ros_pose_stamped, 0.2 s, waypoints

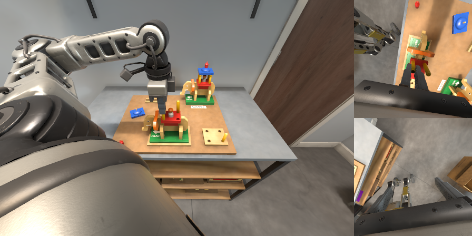R 368 -285 1159, 0 0 -100, 0 -100 0, 110. L 289 311 1050, 0 0 -100, 73 69 0, 11. Base. Head 44 45. Camera 98 57 1319, 51 49 -71, 69 -72 0
right_pose: {position: {x: 0.3678, y: -0.2847, z: 1.1594}, orientation: {x: -1.000, y: 0.000, z: 0.000, w: 0.001}}
right_gripper: {position: 0.1100}
left_pose: {position: {x: 0.2887, y: 0.3106, z: 1.0500}, orientation: {x: -0.395, y: -0.919, z: 0.001, w: 0.000}}
left_gripper: {position: 0.0107}
base: {forward: 0.0000, left: 0.0000, turn_left: 0.000}
head: {pan: 0.768, tilt: 0.784}

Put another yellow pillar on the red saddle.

right_pose: {position: {x: 0.3673, y: -0.2852, z: 1.1592}, orientation: {x: -1.000, y: 0.000, z: 0.000, w: 0.001}}
left_pose: {position: {x: 0.2888, y: 0.3107, z: 1.0508}, orientation: {x: -0.395, y: -0.919, z: 0.002, w: -0.002}}
left_gripper: {position: 0.0277}
